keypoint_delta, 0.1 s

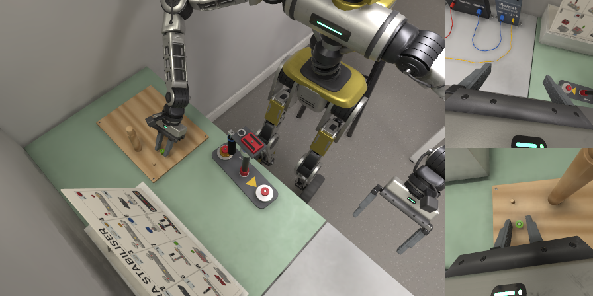R -202 981 538, -32 84 -44, -80 0 59, 30. L 376 758 201, -49 72 -49, -70 2 72, 110. Base. Camera 1004, 1 87 49, 100 -1 0

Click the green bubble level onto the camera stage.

R500500500476500518524500482 L500500500 B500500500
